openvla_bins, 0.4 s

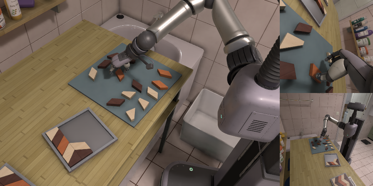R -90 -89 1087, -15 44 89, -95 20 -26, 30, tips 13 10 104, 13 69 106, 5 36 62, -9 34 55. Base. Camera 1618, 8 -66 -75

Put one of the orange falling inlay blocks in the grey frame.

130 127 139 131 118 122 94 128 128 128 128 128 128 128 128 128 128 128 128 128 128 128
